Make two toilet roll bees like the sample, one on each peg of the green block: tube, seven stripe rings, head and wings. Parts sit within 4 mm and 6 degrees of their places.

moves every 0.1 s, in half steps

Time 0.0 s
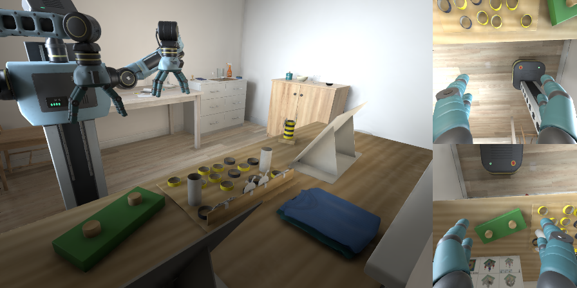C523 R414543407500600500578500562112t519434631i519566631m481566631r481434631e337490406 L453539482500600500422500438112t519566631i519434631m481434631r481566631e441502555

R496498501 L497498501
R496494501 L496494501
R496484501e502488501 L496484501e501484498
R498470499e502472501 L496468501e501468498
R497452501e504456501 L497452501e501452498
R497438501e503448503 L497438501e499442497
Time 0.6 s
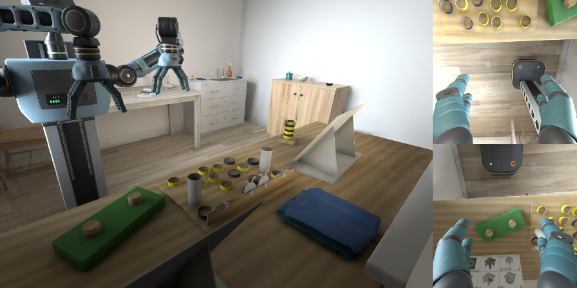C523 R414539407500600500578500562112t519434631i519566631m481566631r481434631e337486406 L452535482500600500422500438112t519566631i519434631m481434631r481566631e441498555

R496436501e503446503 L498436499e499440497
R496440499e502448501 L496440499e499442497
R496446499e502448501 L496446499e501446498
R498444499e502448501 L497444501e500446500
R497446501e502448501 L497444501e500446500
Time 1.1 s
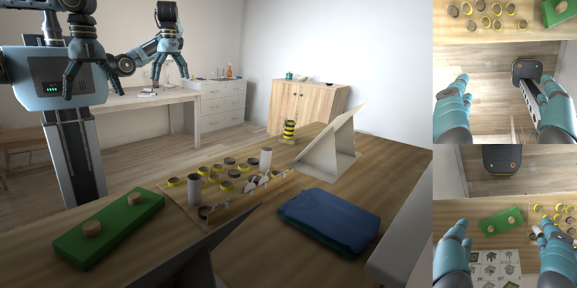C523 R414526407500600500578500562112t519434631i519566631m481566631r481434631e337475406 L452522482500600500422500438112t519566631i519434631m481434631r481566631e441486555

R497444501e502448501 L497444501e500444500
R496446501e502448501 L496446501e501446498
R496446501e502448501 L496446501e501446498
R496448501e502450501 L496448501e501448498
R497454501e503452499 L497454501e503452499
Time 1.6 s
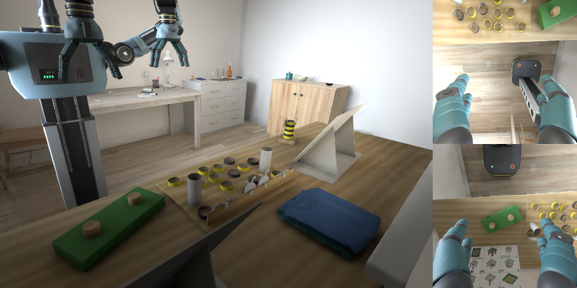C523 R414515407500600500578500562112t519434631i519566631m481566631r481434631e337463406 L452511482500600500422500438112t519566631i519434631m481434631r481566631e441475555

R497466501e503458497 L497466501e504460501
Le504476501
hold
R496498499
hold
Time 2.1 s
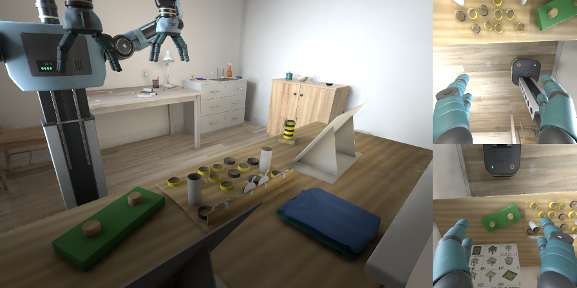C523 R414511407500600500578500562112t519434631i519566631m481566631r481434631e337458406 L453507482500600500422500438112t519566631i519434631m481434631r481566631e441470556

hold
L496496501
hold
L497498497
L493504489495496503500
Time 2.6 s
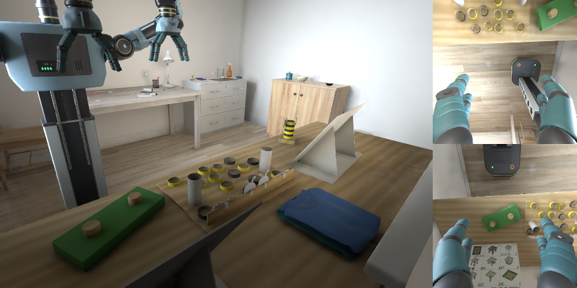C523 R414511407500600500578500562112t519434631i519566631m481566631r481434631e337458406 L453507482500600500422500438112t519566631i519434631m481434631r481566631e441470555

L489512474485490508500
L483520455474480515500e517532499
L478526437465472525500e523546499
L469528417456462534500e530564499
L462526402447450548500e529576501
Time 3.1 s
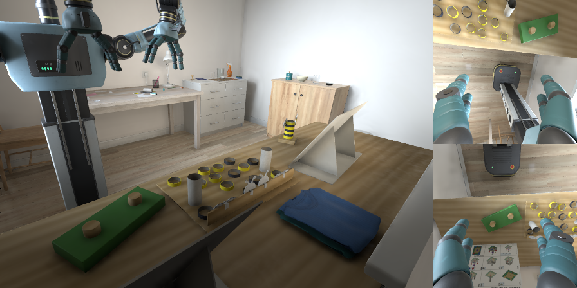C523 R414511407500600500578500562112t519434631i519566631m481566631r481434631e337458406 L449512469487597478436474427112t519566631i519434631m481434631r481566631e445476555

L456516388442438564500e529590503
L455498381439428581500e524604503
L460476379437420600500
L478452384435412620500e506636508
L501430398437408642500e493650508
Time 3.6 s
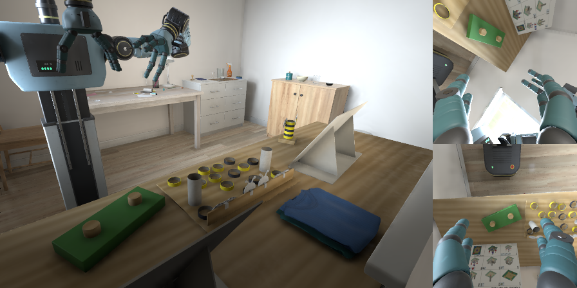C523 R414511407500600500578500562112t519434631i519566631m481566631r481434631e337458406 L441509446463563432502427432112t519566631i519434631m481434631r481566631e449496556

L537414422436408664500e476656511
L581410454434412685500e455662511
L629420496429416700500e433660513
L672446546421422712500e410656514
L705490602407428718500
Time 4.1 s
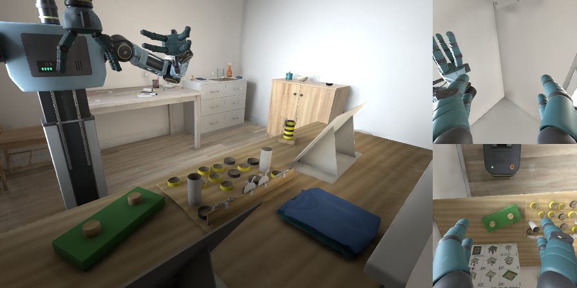C523 R414511407500600500578500562112t519434631i519566631m481566631r481434631e337458406 L465490438502474403600507501112t519566631i519434631m481434631r481566631e440528558

L719546659389428715500e366632513
L711612715370424707500e348616509
L692672778355410687500e337598504
L680714856355384662500e351574495
L661714903386370630500e394548490
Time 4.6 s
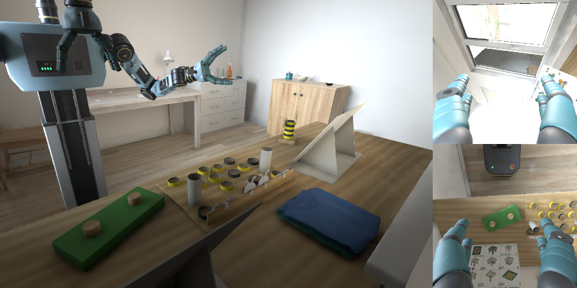C523 R414511407500600500578500562112t519434631i519566631m481566631r481434631e337458406 L510518493594479473513596474112t519566631i519434631m481434631r481566631e410550561

L628688909421378605500e444528485
L576658878442400591500e480520483
L525640835441422580500e495516484
L477628786436440570500e497514484
R494498500 L445616736429456559500e497512484
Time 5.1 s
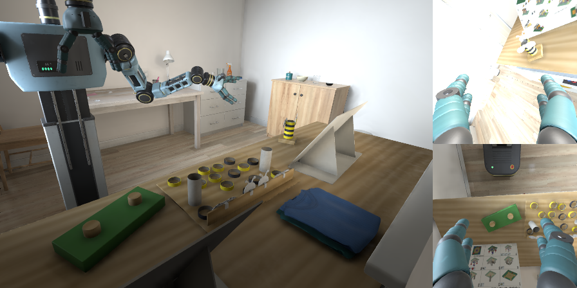C523 R414511407500600500578500562112t519434631i519566631m481566631r481434631e337458406 L522549562589537527488576436112t519566631i519434631m481434631r481566631e402554559

L424604688425468546500e496510486
L419588644423480532500e495508488
L420570607427488519500e495508490
L425550579432492508500e495506490
L434534557442496499500e494506492
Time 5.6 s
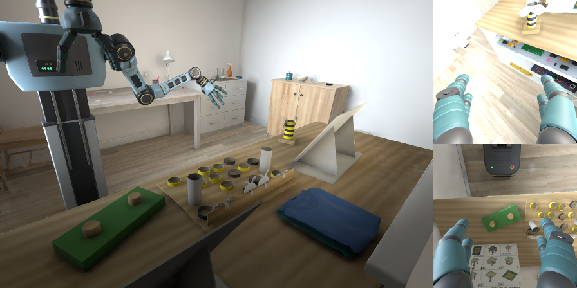C523 R414511407500600500578500562112t519434631i519566631m481566631r481434631e337458406 L506568593574567509486529405112t519566631i519434631m481434631r481566631e400556557

L443520543452498493500e494506494
L453512529461500490500e495504496
L464504522471500491500e497502497
L477500514481500494500
L487500508490500497500
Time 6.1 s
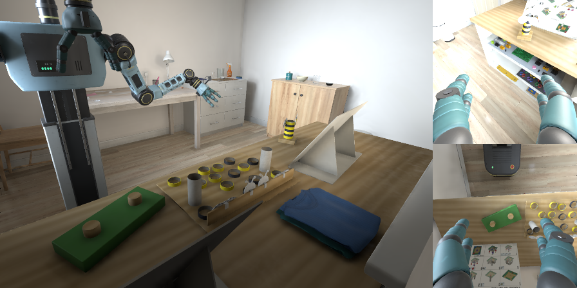C523 R414511407500600500578500562112t519434631i519566631m481566631r481434631e337458406 L497571599578562490487501401112t519566631i519434631m481434631r481566631e399557556

hold
hold
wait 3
L496496501
hold
hold
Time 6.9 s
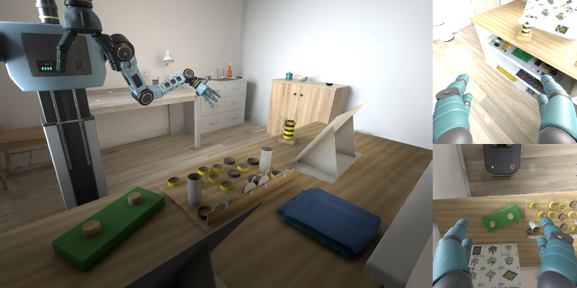C523 R414511407500600500578500562112t519434631i519566631m481566631r481434631e337458406 L497571599578562490487500401112t519566631i519434631m481434631r481566631e399557556

hold
B500500499
B498502494
L496498499 B496506486
B493510475
B491514464
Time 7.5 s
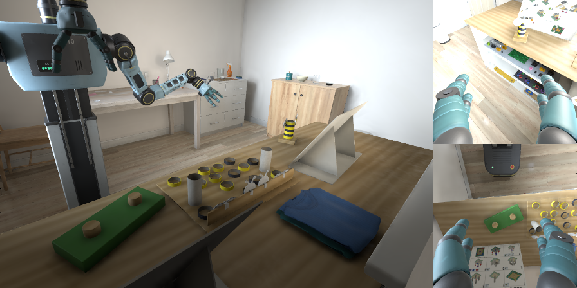C523 R410511407500600500581500558112t519434631i519566631m481566631r481434631e335458408 L502571594577562486482500402112t519566631i519434631m481434631r481566631e401557556

B488517454
B486521446
B484524439
L497498501 B483527431
B482529425
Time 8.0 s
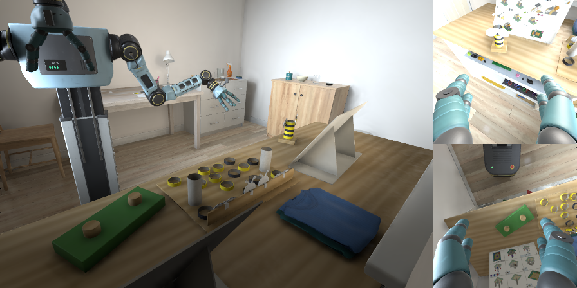C523 R395510406500600500592500540112t519434631i519566631m481566631r481434631e322458422 L524571570572562470462500408112t519566631i519434631m481434631r481566631e417557554

B481531420
B480533417
B479534415
L497498501498500499500 B479534414
B479533415
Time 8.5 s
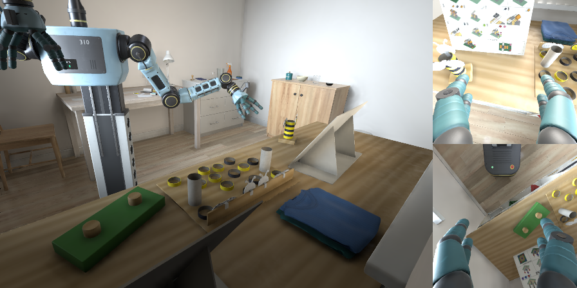C523 R374510410500600500599500511112t519434631i519566631m481566631r481434631e309458447 L546571528560562450436500423112t519566631i519434631m481434631r481566631e438557545

B480533416
B481532419
B482530423
B482527429
B484525436
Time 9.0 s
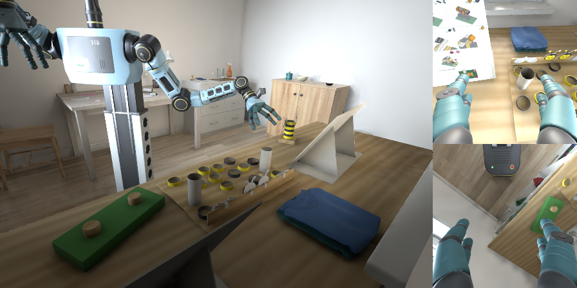C523 R356511419500600500599500484112t519434631i519566631m481566631r481434631e304458473 L554571486544562435418500443112t519566631i519434631m481434631r481566631e455557531

B486522443
B488519452
B490515461
B492511471
B495507481
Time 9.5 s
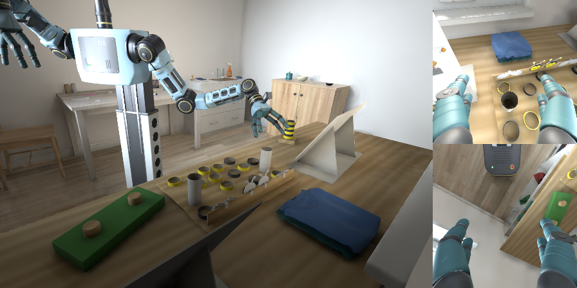C523 R348511426500600500595500469112t519434631i519566631m481566631r481434631e304458488 L554571463534562429410500456112t519566631i519434631m481434631r481566631e463557521

B497503491
hold
hold
hold
hold
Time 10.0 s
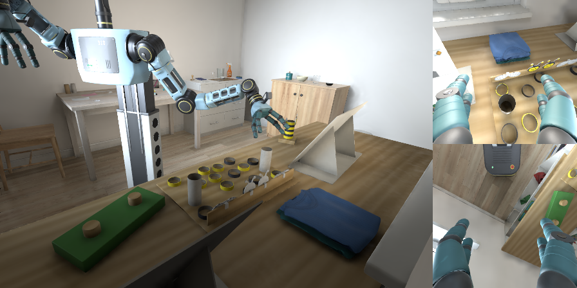C523 R348511426500600500595500469112t519434631i519566631m481566631r481434631e304458490 L553571462534562429410500457112t519566631i519434631m481434631r481566631e463557520

hold
hold
hold
hold
L497504503t500489500i500511500m500511500r500489500
L495510503t500488500i500512500m500512500r500488500
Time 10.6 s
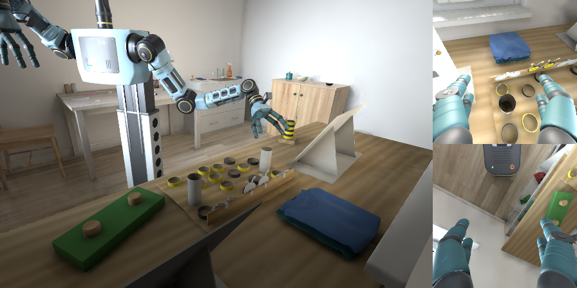C523 R348511426500600500595500469112t519434631i519566631m481566631r481434631e304458490 L553571462534562429410500457104t519560632i519439632m481439632r481561632e463557520

L495514503t500489500i500511500m500511500r500489500
L495512503t500489499i500511499m500510499r500489499
L495512503t500489500i500511500m500511500r500489500
L495514503t500489500i500511500m500511500r500489500
L494516505500502500500t500488500i500512500m500512500r500488500
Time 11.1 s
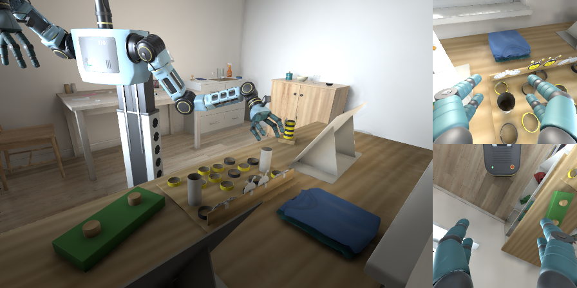C523 R348511426500600500595500469112t519434631i519566631m481566631r481434631e304458490 L553574462534562429410500457074t519544631i519454631m481454631r481546631e462558520

L494516505t500495500i500510500m500511500r500490500
L495514503t500495500i500504500m500504500r500496500
L495512503t500499500
L497510503t500495499i500505499m500505499r500495499
L497510503t500499500i500502500m500502500r500497500
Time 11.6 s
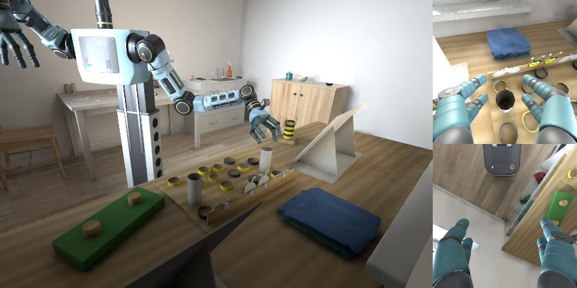C523 R348511426500600500595500469112t519434631i519566631m481566631r481434631e304458490 L552578462533562429409500458055t519535631i519464631m481464631r481536631e461559520

L497512503t500496500i500506500m500506500r500494500
L497512503t500501500i500500501m500500501r500500501
L497512503t500501500i500499500m500499500r500501500
L497510501
L497510501
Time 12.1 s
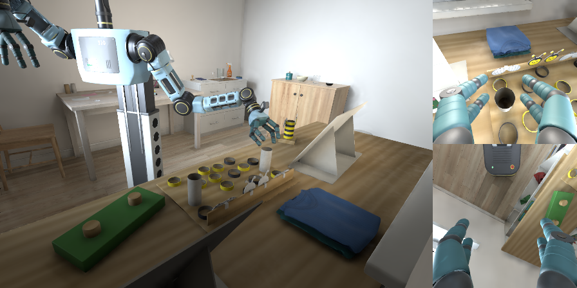C523 R348511426500600500595500469112t519434631i519566631m481566631r481434631e304458490 L552581462533562429409500458055t519535631i519464631m481464631r481535631e460559520

L497510501
L497508503
hold
hold
hold
L501512498t500499500i500501500m500501500r500499500
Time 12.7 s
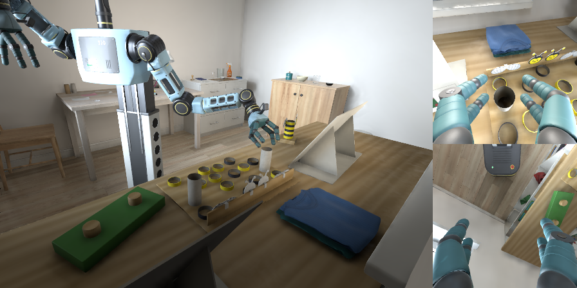C523 R348511426500600500595500469112t519434631i519566631m481566631r481434631e304458490 L551582462533562429409500458055t519535631i519464631m481464631r481535631e459559520

L501526496t500496499i500507499m500507499r500493499
L504536493t500499500i500501500m500501500r500499500
L504534495498500499500i500501500m500501500
L503522497
L500510500i500499500m500499500r500501500
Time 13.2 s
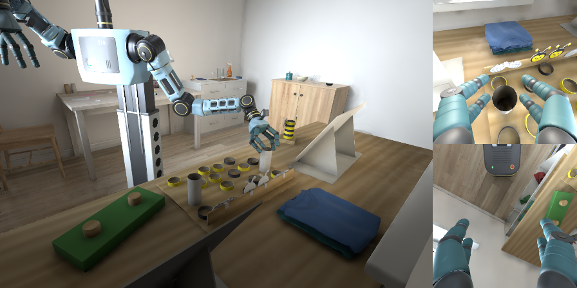C523 R348511426500600500595500469112t519434631i519566631m481566631r481434631e304458490 L552588461533561428409500458051t519534631i519467631m481467631r481533631e459560518

hold
Lt500495500i500504500m500504500r500495500
Li500505500m500505500
Lt500498500i500501500m500501500r500499500
Lt500496499i500506499m500506499r500494499
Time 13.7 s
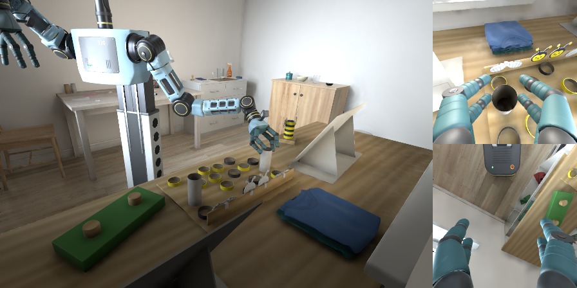C523 R348511426500600500595500469112t519434631i519566631m481566631r481434631e304458490 L552589461533561428409500458044t519530631i519470631m481470631r481530631e459560518

L497494503t500499500i500501500m500501500r500499500
L490474505500502500500t500497499i500506499m500506499r500494499
L476452503501504498500t500500501i500499500m500501500r500499500
L448442486501512498500
L417448464500520500500i500498501
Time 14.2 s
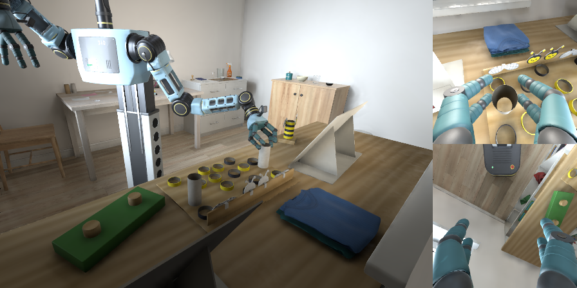C523 R348511426500600500595500469112t519434631i519566631m481566631r481434631e304458490 L549583461532561428409501460040t519529631i519472630m481471631r481529631e458560520

L394464444500526500500
L382478434499530502500
L380486429499530502500
L380488429497532501500m500501501
L380488429497532501500
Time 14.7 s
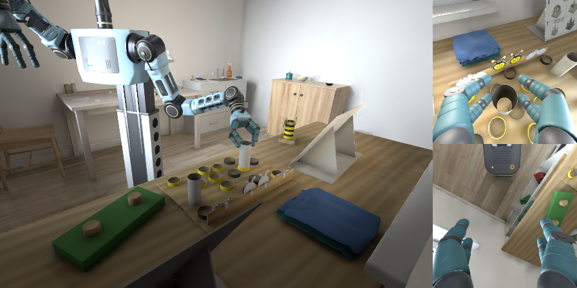C523 R348511426500600500595500469112t519434631i519566631m481566631r481434631e305458490 L525578447518562424403501478041t519529631i519471631m481471631r481529631e449564521

L380486429497532501500
L380486427499532502500m500501500
L380486427500532500500
L380488427500532500500
L380488429499530502500m500501499r500499501
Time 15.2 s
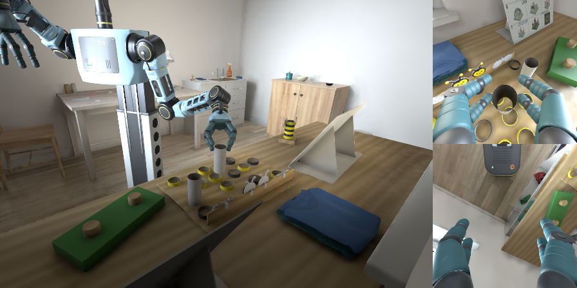C523 R348511426500600500595500469112t519434631i519566631m481566631r481434631e305458490 L500575431501562421400501500041t519529631i519471631m481471632r481529631e442566519

L378488428499530502500
L378486428497530501500
L380486427497532501500r500499500
L380486427497532501500
L380488427500532500500m500502500
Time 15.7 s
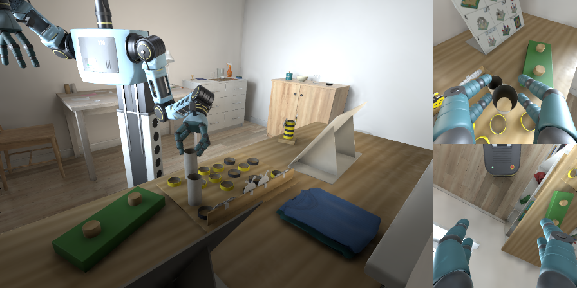C523 R348511426500600500595500469112t519434631i519566631m481566631r481434631e305458490 L478573417486562422402501518041t519529631i519471631m481471631r481529632e439567513

L380488427500532500500r500499499e491504449
L380486429500530500500
L378486426499530502500
L380486429499530502500r500498499
L386488431500530500500
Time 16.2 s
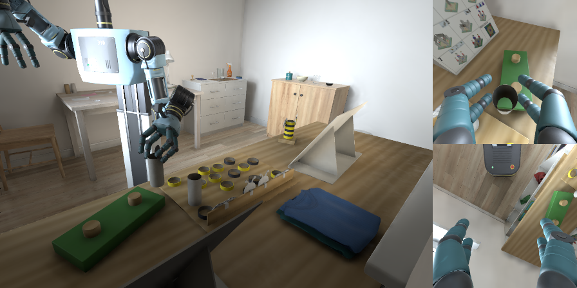C523 R348511426500600500595500469112t519434631i519566631m481566631r481434631e305458490 L450571400468562428409500541041t519529631i519471631m481471631r481529631e437568502

L410500447500524500500
L438514464500516500500
L467514484
L485510495m500501499
hold
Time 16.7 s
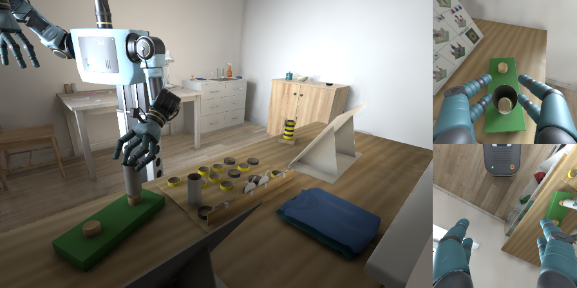C523 R348511426500600500595500469112t519434631i519566631m481566631r481434631e305458490 L437572392460562433414500551041t519529631i519471631m481471631r481529631e436567496

hold
L499498502
hold
L499502502r500499500
L499510497
L499518497
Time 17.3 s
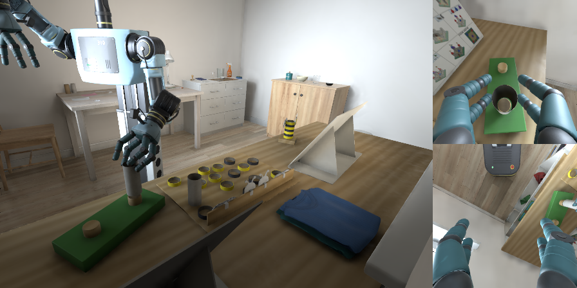C523 R348511426500600500595500469112t519434631i519566631m481566631r481434631e305458490 L437573392460562432414500551041t519529631i519471631m481471631r481529631e436567496

L499524497m500502501
L500530500r500498501
L499538502
L499534504
L499522504
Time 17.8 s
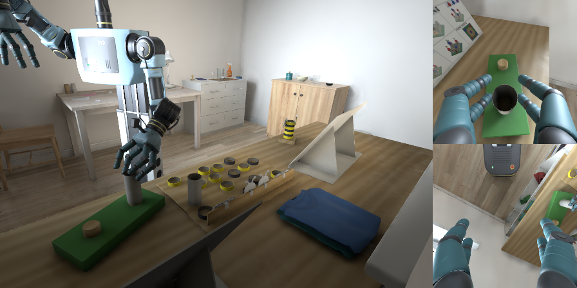C523 R348511426500600500595500469112t519434631i519566631m481566631r481434631e305458490 L437579391460562433414500551041t519529631i519471631m481471632r481529632e435567498

hold
Lm500501499r500498499
hold
Lr500499499
Lt500505500i500495500m500496500r500504500
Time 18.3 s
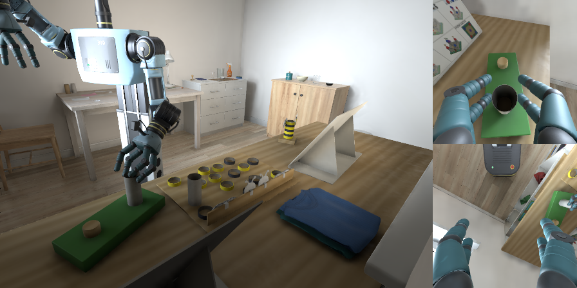C523 R348511426500600500595500469112t519434631i519566631m481566631r481434631e305458490 L437581391460562433414500551041t519529631i519471631m481471631r481528631e435567498

Lt500506500m500495500r500506500
Lm500495500
hold
hold
hold
L509490519498502499500t500503500i500496500m500496500r500504500
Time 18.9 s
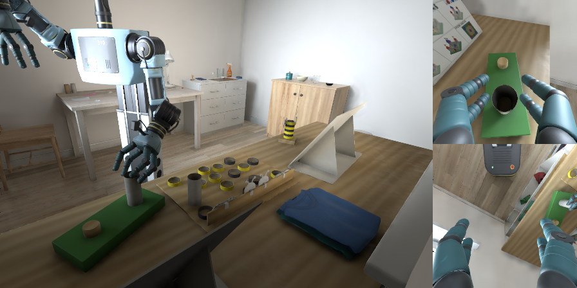C523 R348511426500600500595500469112t519434631i519566631m481566631r481434631e305458490 L437581391460562433414500551052t519534631i519466631m481466631r481534631e435567498

L522488538498504499500
L538502566498506499500m500497500r500503500
L551526585500508500500
L559546598500510500500
L562552603500512500500
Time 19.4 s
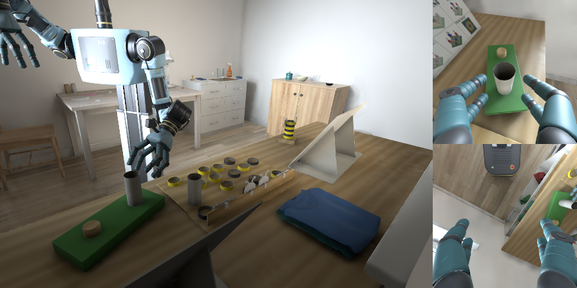C523 R348511426500600500595500469112t519434631i519566631m481566631r481434631e305458490 L444583402458561433416501554058t519537631i519463631m481463631r481537631e438568509

L562554603500512500500
L562554603500510500500e511490564
L562554603500510500500e509488557
L559552598500510500500
L546550575502508501500
